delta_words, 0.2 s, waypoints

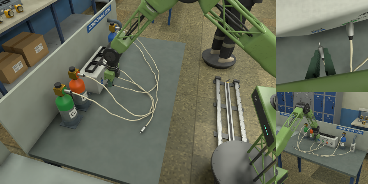R -163 751 834, -17 98 4, 27 0 96, 13. Base. Camera 797, 0 69 72, 100 0 0

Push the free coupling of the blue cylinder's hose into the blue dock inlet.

R left 22 up 1 away 14 tipaway 0 close 13 B500499500
